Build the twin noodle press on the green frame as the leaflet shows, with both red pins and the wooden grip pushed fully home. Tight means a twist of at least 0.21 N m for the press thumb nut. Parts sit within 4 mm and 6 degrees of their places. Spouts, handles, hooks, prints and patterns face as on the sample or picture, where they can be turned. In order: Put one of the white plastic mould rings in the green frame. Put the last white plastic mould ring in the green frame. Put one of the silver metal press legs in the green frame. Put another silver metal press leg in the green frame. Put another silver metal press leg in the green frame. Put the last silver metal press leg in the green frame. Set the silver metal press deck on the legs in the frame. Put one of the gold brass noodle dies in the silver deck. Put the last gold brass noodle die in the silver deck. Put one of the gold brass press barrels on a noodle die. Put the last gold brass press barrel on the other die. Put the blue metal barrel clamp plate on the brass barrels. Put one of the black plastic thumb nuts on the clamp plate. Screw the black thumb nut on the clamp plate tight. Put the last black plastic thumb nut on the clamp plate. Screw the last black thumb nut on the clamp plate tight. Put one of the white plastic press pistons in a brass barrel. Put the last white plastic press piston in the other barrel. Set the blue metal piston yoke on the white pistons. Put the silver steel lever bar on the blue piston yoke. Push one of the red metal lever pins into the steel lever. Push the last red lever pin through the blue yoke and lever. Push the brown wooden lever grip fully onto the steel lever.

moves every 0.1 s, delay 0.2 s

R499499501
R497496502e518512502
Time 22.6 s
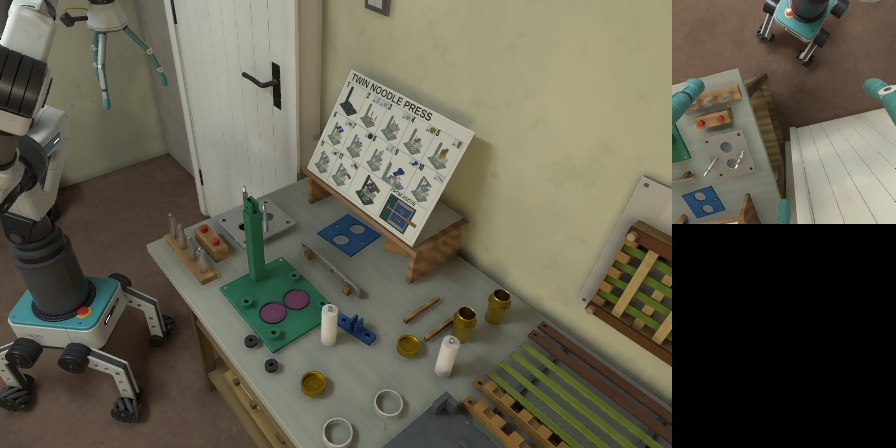C539 R377632536500600500506500600175t500404700i583548700m417548700e368590451

R495488502500500499500e537522510
R496481502e543524515
R498478502e529513512
R501484501e514504506
R503492500500500501500
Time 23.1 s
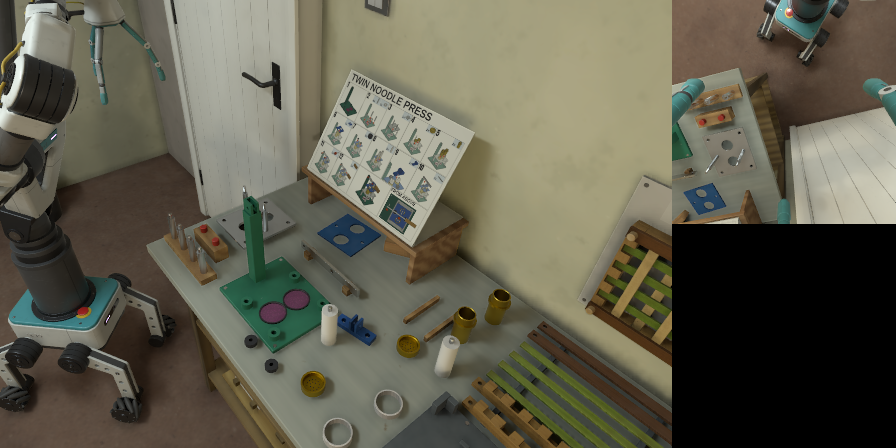C539 R376628537501600500506500600175t500404700i583548700m417548700e376595454

R503498500
hold
hold
hold
B500498501
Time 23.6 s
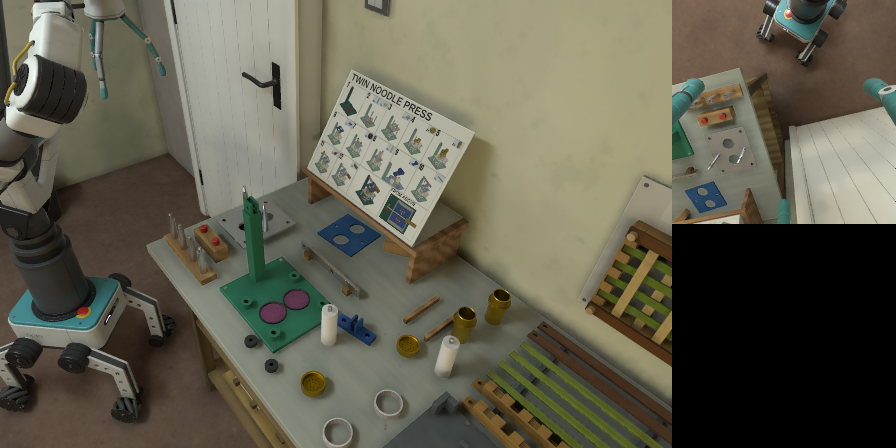C539 R377625536500600501506500600175t500404700i583548700m417548700e380596456

B502493507
B504485515
B506476523
B508468530
B511461537
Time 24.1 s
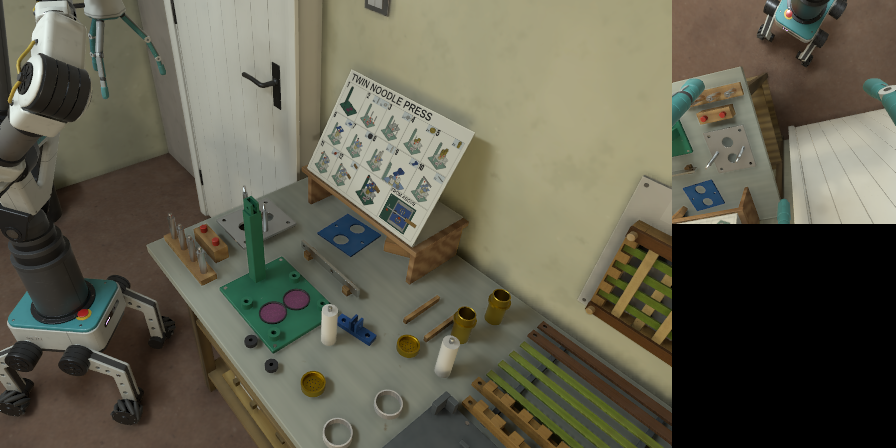C539 R377625536500600500502500600175t500404700i583548700m417548700e384596454

B513454544
B515449550
B517444554
B519440558
B520437562
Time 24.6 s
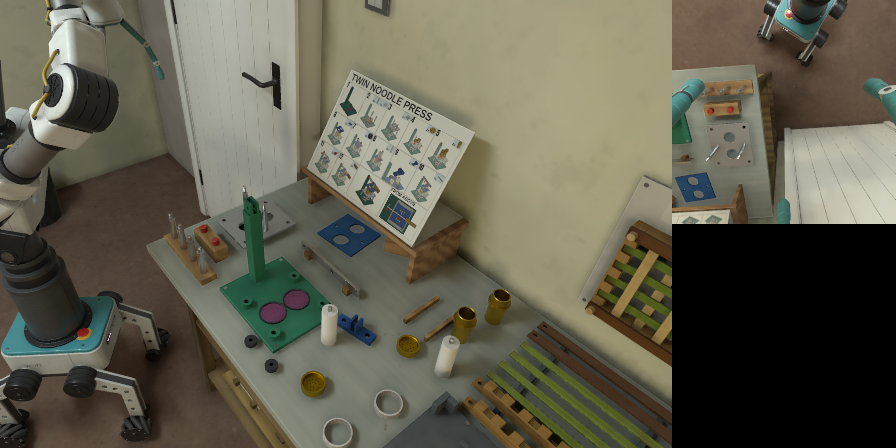C539 R381625524500600500485500599175t500404700i583548700m417548700e401596445

B520435564
B520434564
B520434564
B520435564
B520437562
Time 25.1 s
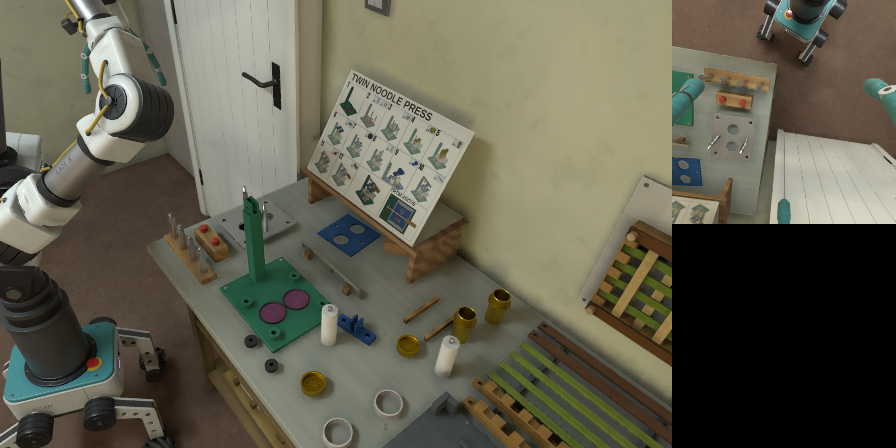C539 R389625512500600500464500593175t500404700i583548700m417548700e422596441

R498500502 B519440558
B517444554
B515449550
B513455544
B511462537
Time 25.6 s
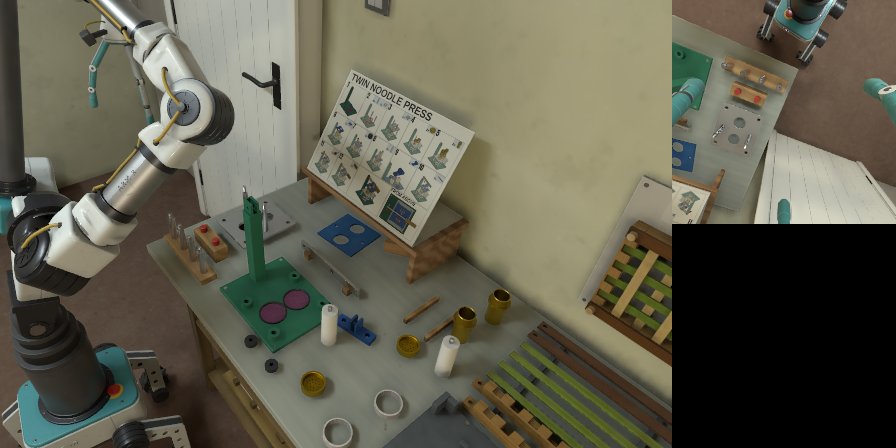C539 R400625501500600500442499582175t500404700i583548700m417548700e452595441

B508469530
B506477522
B504485515
B502493507
hold
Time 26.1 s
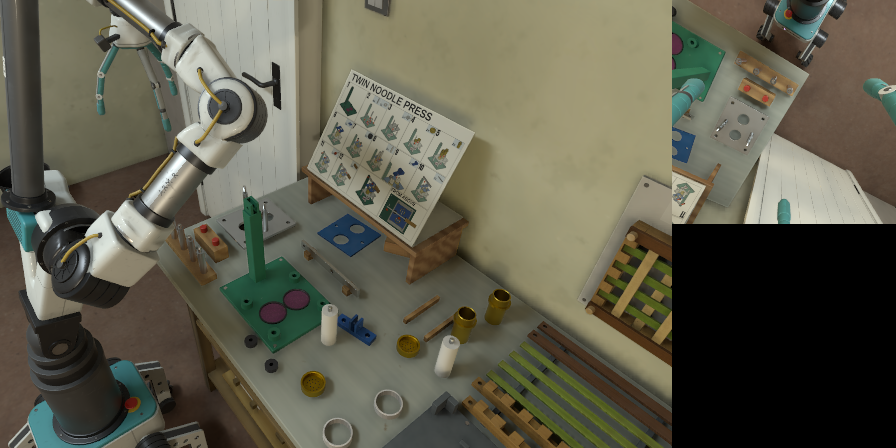C539 R406625497500600500434499575175t500404700i583548700m417548700e463595444

hold
hold
hold
hold
hold
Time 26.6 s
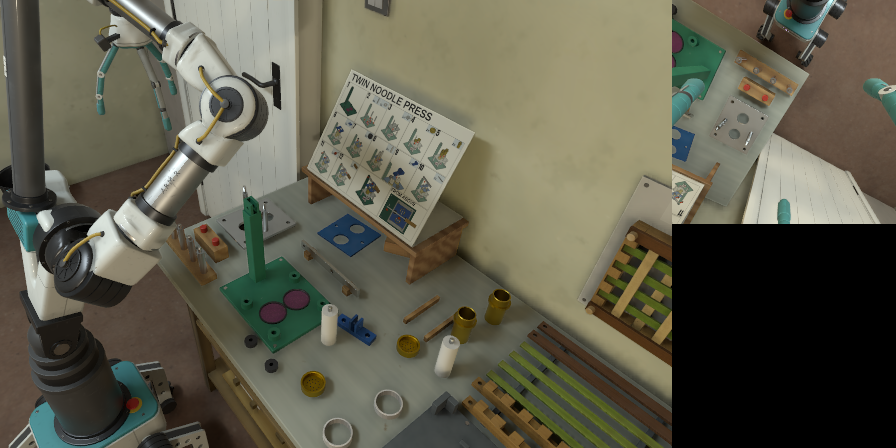C539 R405625498500600500434500575175t500404700i583548700m417548700e463595444

hold
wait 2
R499499500
R503500502501499500500
R511501505502498500500e508505494
R524502508503496500500e513507488
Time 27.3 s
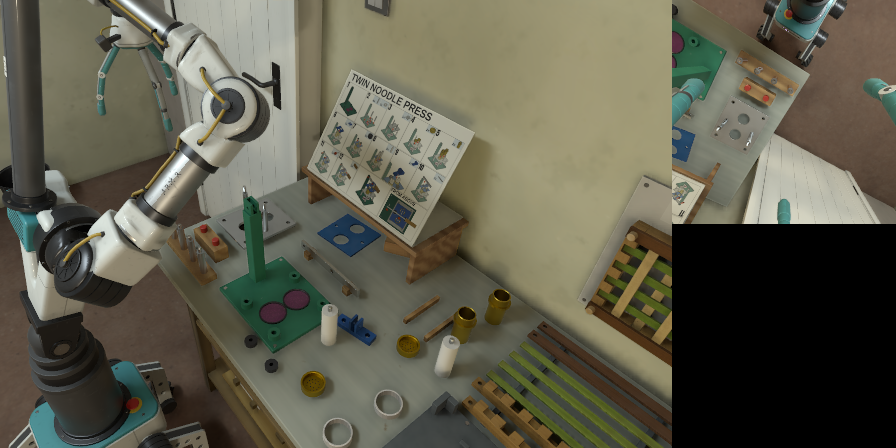C539 R405625498500600500434500575175t500404700i583548700m417548700e464596443

R538504511504494501500e519510481
R552506513506492500500e524514476
R565509514507491499500e528518469
R578513512508489498500e530520462
R589518507508487497500e531523458
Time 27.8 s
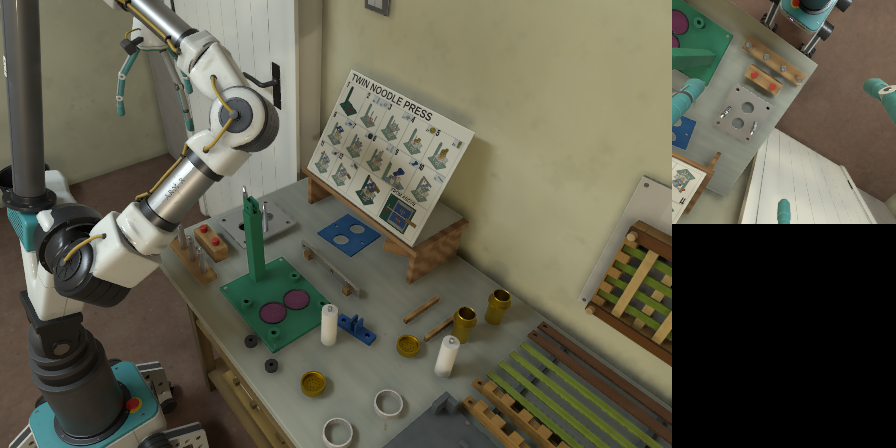C539 R417627502498600505429496570175t500404700i583548700m417548700e470598438

R598523501507486495500e531527454
R604528493506485493500e530531451
R605533485505485491500e527533448
R604537477503485490500e523533448
R599540470501485490500e519533449
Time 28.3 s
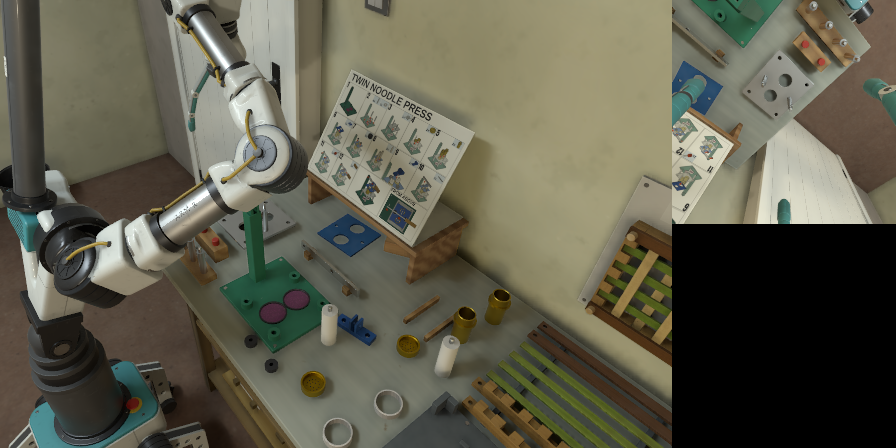C539 R459636506501599516416492554175t500404700i583548700m417548700e485611417

R592541464499485490500e515532452
R581541461498486491500e511531453
R569539461497487491500e508528460
R556534464496489492500e505524466
R543528469496491494500e503518474
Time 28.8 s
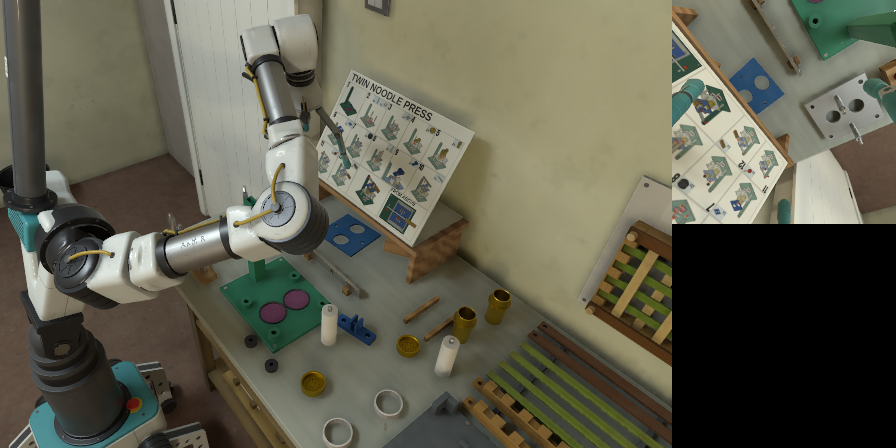C539 R500653494509598518406502535175t500404700i583548700m417548700e492623397

R530519477497493496500e501513480
R516511485498496497500
hold
hold
hold
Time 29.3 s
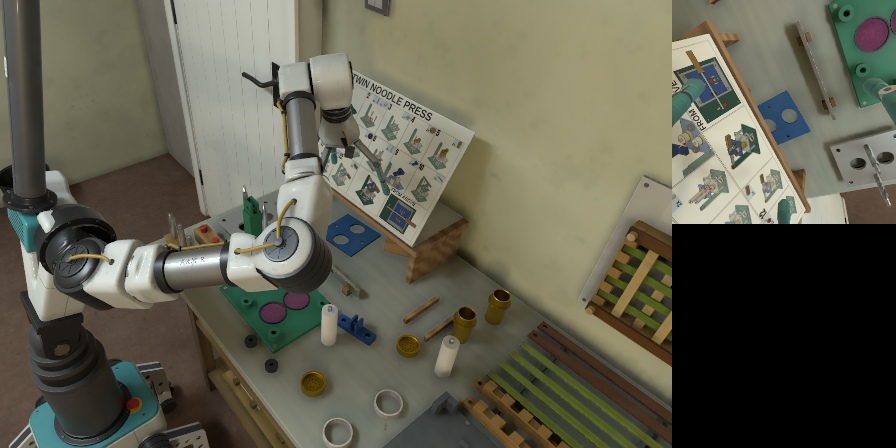C539 R517664483514598515403510524175t500404700i583548700m417548700e493628389

hold
hold
R498498501
R497497501
hold
hold
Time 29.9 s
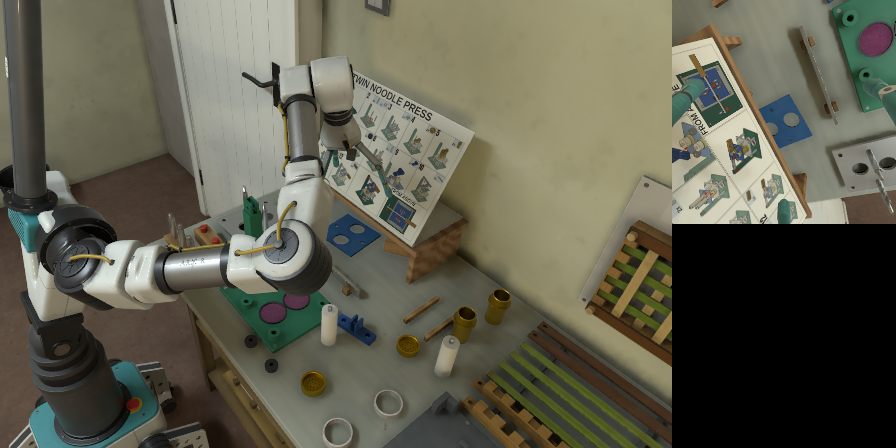C539 R517664483514598515403511524175t500404700i583548700m417548700e493628389

hold
R498490500t500502500i499499500m501499500
R498482500t500507500i494497500m506497500
R498473501501500499500t500512500i490494500m510494500
R498469501t500511500i490495500m510495500
R498468502501500499500t500511500i491495500m509495500
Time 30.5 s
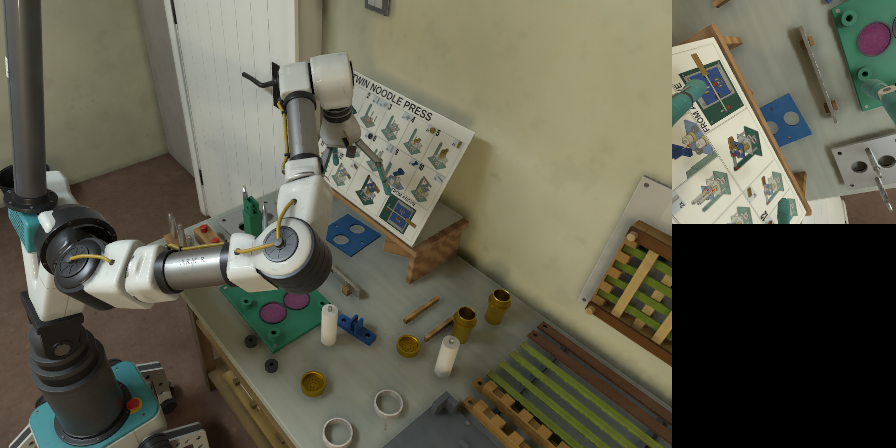C539 R516661483514598515403510524173t500407700i581546700m419546700e492627390

R498468503501500499500t500511500i491495500m509495500e495486506
R497468504501500498500t500511500i491494500m509494500e493481506
R496467505502500498500t500511500i491494500m509494500e491478504
R495468507t500511500i491494500m509494500e492479509
R495469510502500498500t500511500i490495500m510495500e493482511
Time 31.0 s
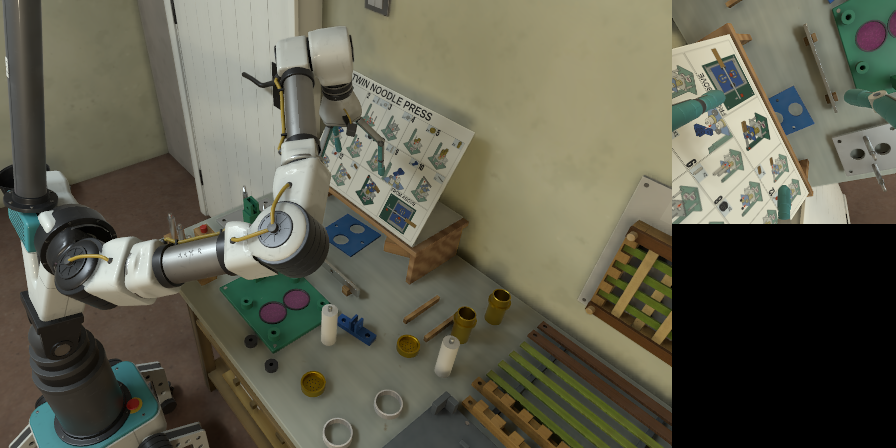C539 R516649484516597517404511524134t500428700i564537700m436537700e490621393

R495472514t500511500i490495500m510495500
R494475518501500498500t500511500i490495500m510495500
R492481523t500511500i490494500m510494500
R491488526501500498500t500512500i490494500m510494500
R491499527502500498500t500505500i491495500m509495500
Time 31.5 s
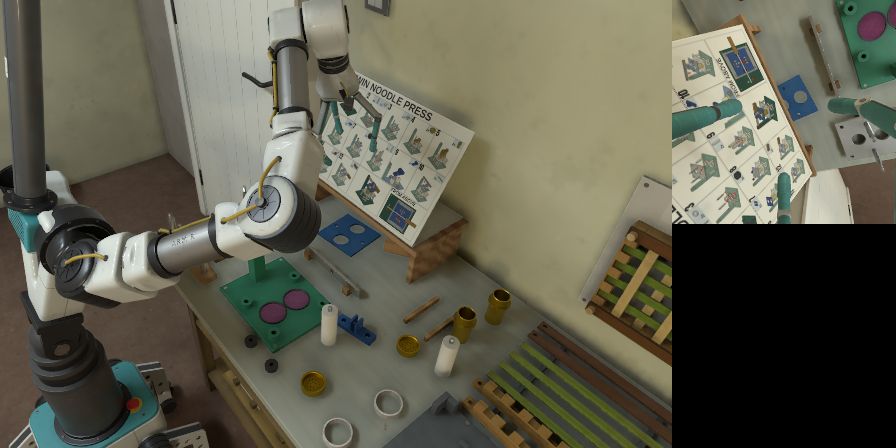C539 R515637489517597519404513524097t500446700i548528700m452528700e487613398

R491508526t500504500i496497500m504497500
R492516522502500499500t500504499i496498499m504498499
R493522518502500499500t500513498i487493498m513493498e505509502
R494526514t500501500i499500500m501500500
R495528510502500498500t500496501
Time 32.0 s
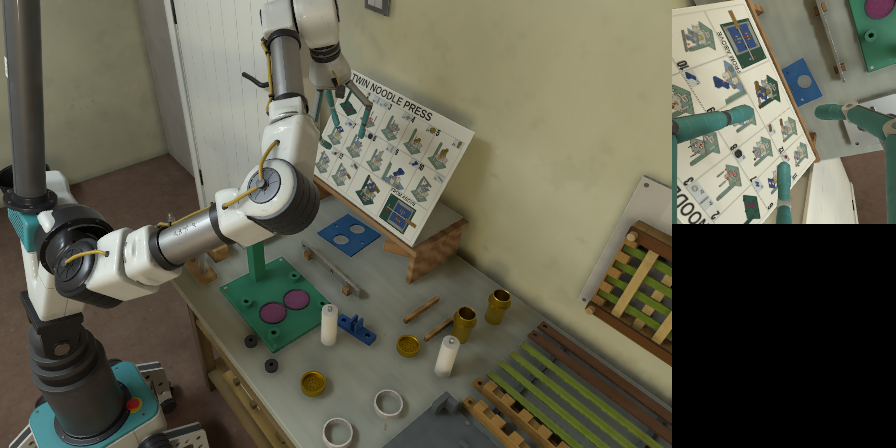C539 R512637500519596521404514524071t500458700i537521700m463521700e487612405

R496529507i506503501m494503501
R497530506
R497530504501500499500
R497530504502500499500
R497530502e506514491
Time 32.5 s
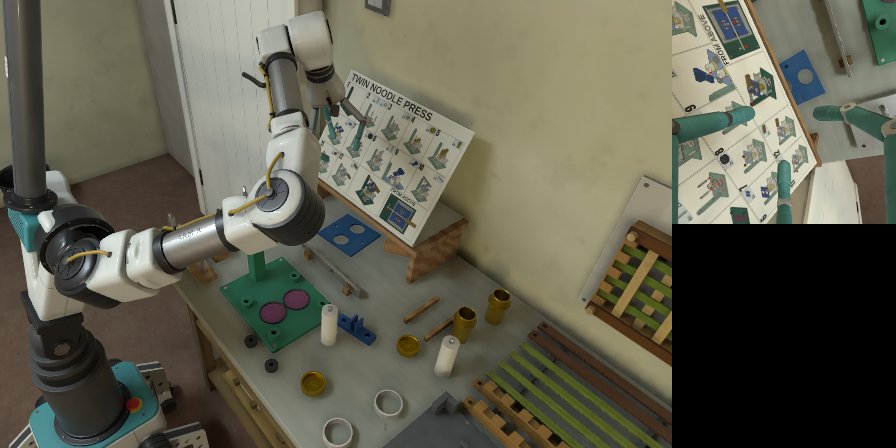C539 R510649504521595523404516525069t500459700i535520700m465520700e489616404

R498530501501499499500
R498531501501499499500
R498531501501500499500
R498531500501500499500e508522492
R498530500501500499500
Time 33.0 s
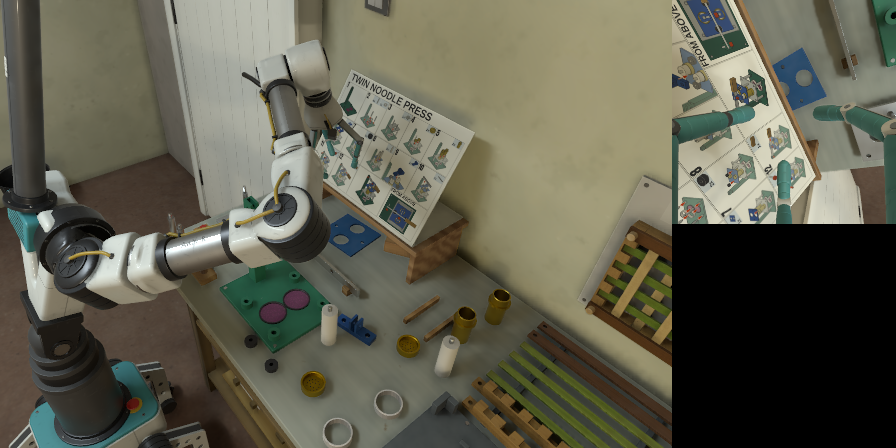C539 R510663505523594525404516524069t500459700i535520700m465520700e492624400

R498530500501500498500
R498530500
R497530500501500499500
R498530500502500499500
R499530500
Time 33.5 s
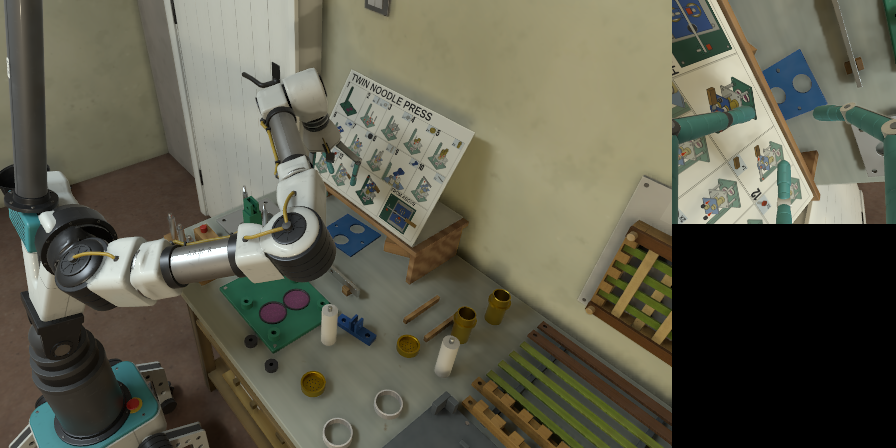C539 R510677505524593526405518525069t500459700i535520700m465520700e495631397

R498530500501500499500
R498530500501500499500e502513493
R498531500501500499500
R498530500501500499500
R498531500501500499500
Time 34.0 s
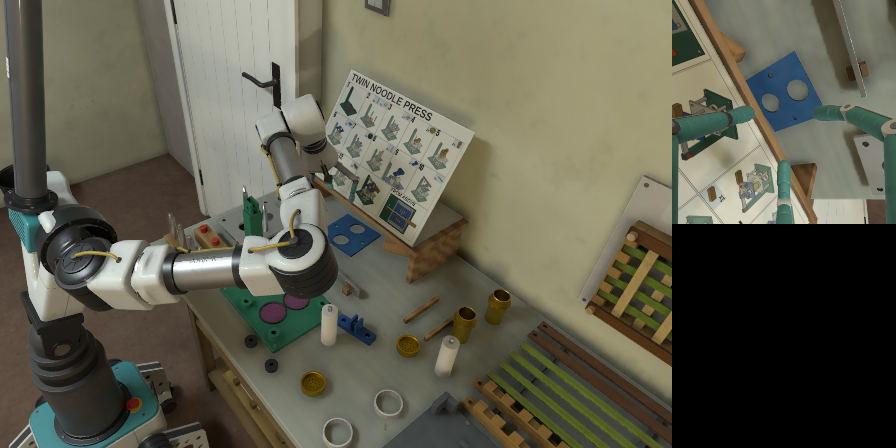C539 R510690506525593528405518525069t500459700i535520700m465520700e496637395

R499532500501500499500
R498530500502500498500
R498527500
R498524500
R499515500
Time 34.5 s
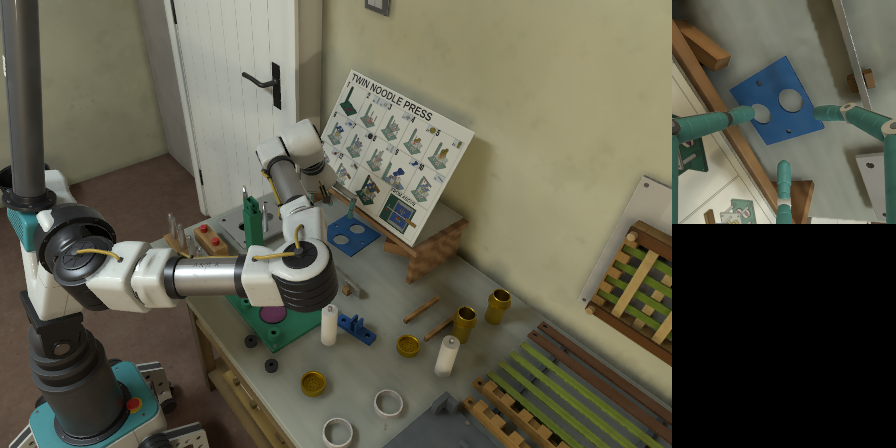C539 R510702506527592529405519526069t500459700i535520700m465520700e497642393

R499508500
hold
hold
hold
R498498500
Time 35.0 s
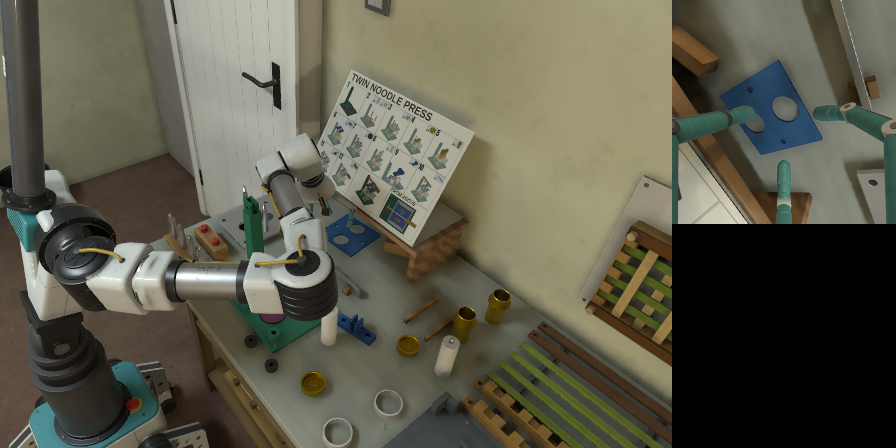C539 R510709506527591530405520526069t500459700i535520700m465520700e497646393

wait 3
R499498500
hold
hold
Rt500483500i486492501m485509500
Ri478487495
Ri478487495
Ri479488493
Ri480488491
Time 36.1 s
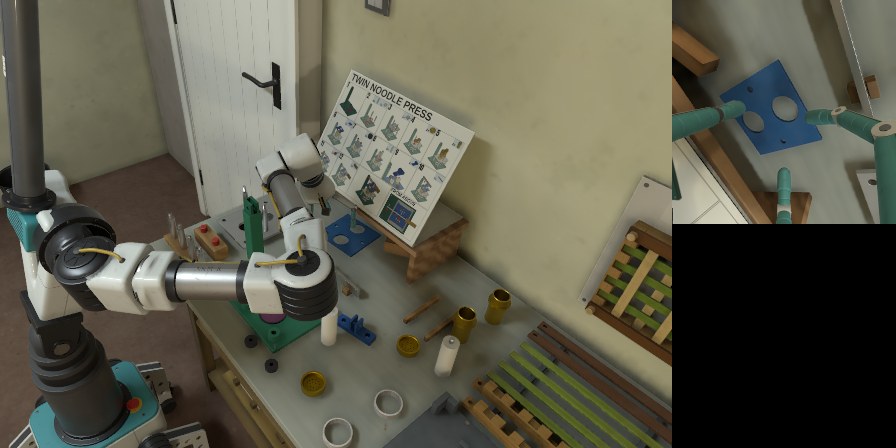C539 R510709506527591530405520526078t500445700i522513699m453527700e497646392

Ri480489490
Ri481489488
Ri482490487
Ri483490486
Ri484491485
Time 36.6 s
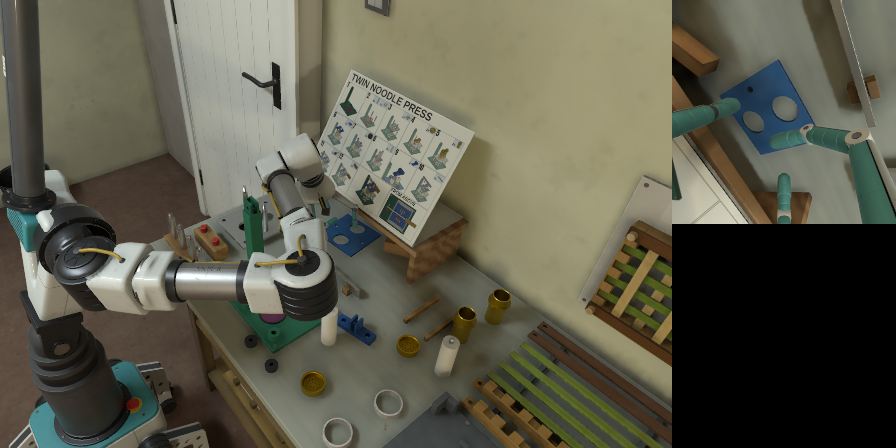C539 R510709506527591530405520526075t500442700i486492682m450529700e497646392

Ri487492486
Ri492495488
Ri495497490
Ri497499491
Ri498499492
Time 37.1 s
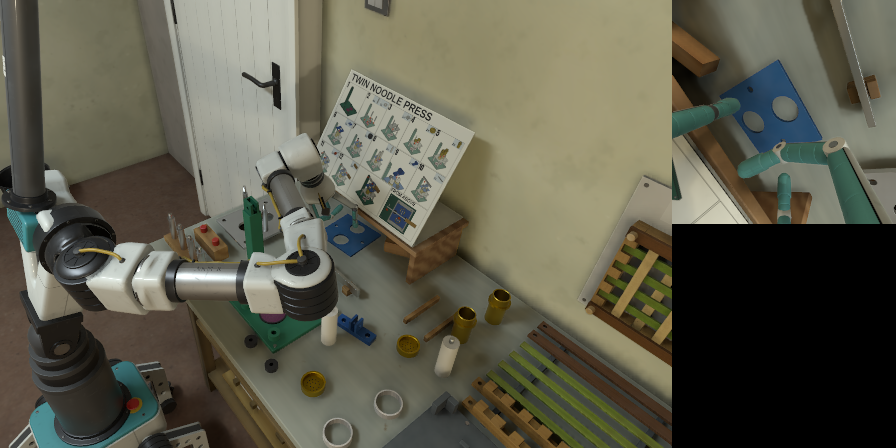C539 R510709506527591530405520526092t500442700i464479659m450529700e497646392

Ri499499492
R499499500i499499492
Ri499500492
Ri500500492
Ri500500492
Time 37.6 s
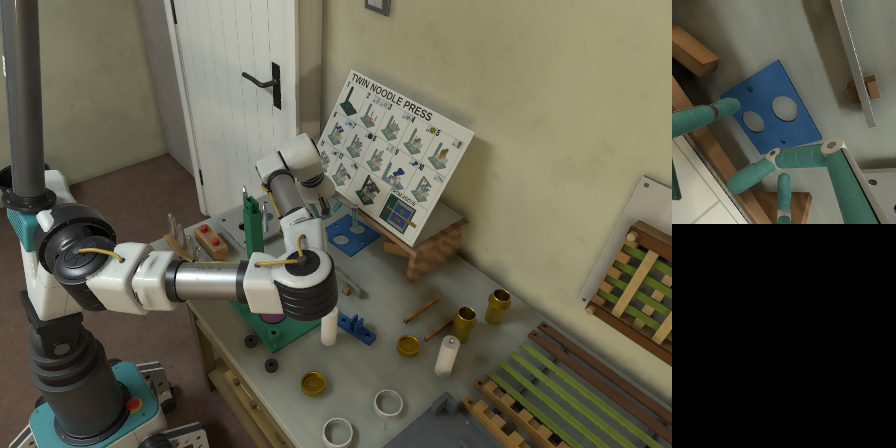C539 R510709506527591530405520526094t500442700i461478646m450529700e497646392

Ri500500492
Ri500500492
Ri500500492
R499502501i501500492
R501509502i501501493
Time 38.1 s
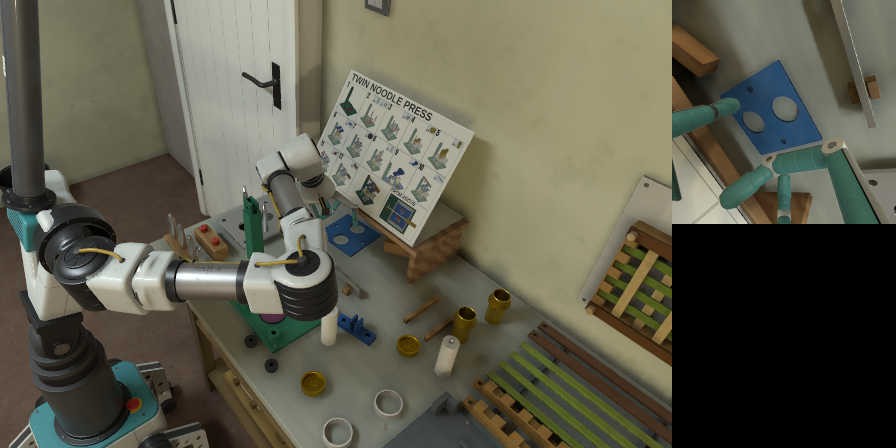C539 R510709506527591530405520526094t500442700i461478631m450529700e497646392

R503516504
R505522505i500500498e502509503
R505523505e502509504
R505522505e502509504
R503516504
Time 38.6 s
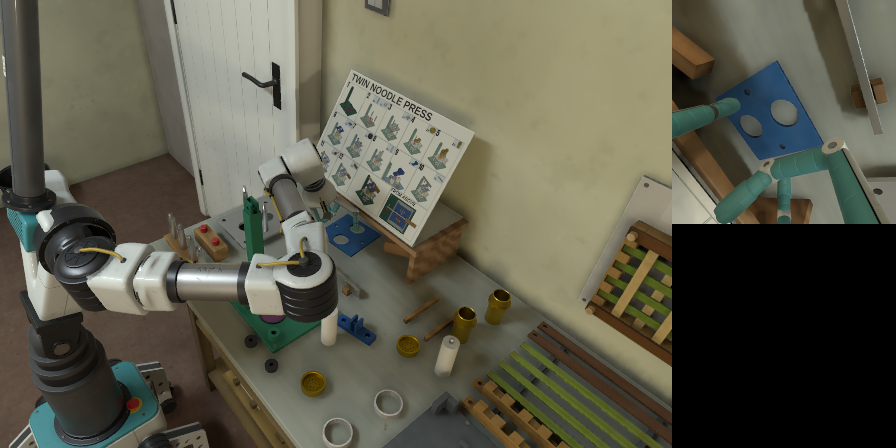C539 R512715507527592530405520526094t500442700i462478623m450529700e498649394

hold
hold
hold
R499499500
hold
